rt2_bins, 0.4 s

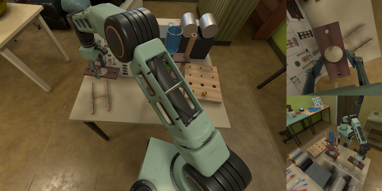R 380 551 140, 1 1 -100, -99 -15 -1, 80. Base. Camera -16 157 696, 49 16 -86, 32 -95 0

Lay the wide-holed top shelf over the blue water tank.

0 139 91 193 127 127 132 123 128 128 128
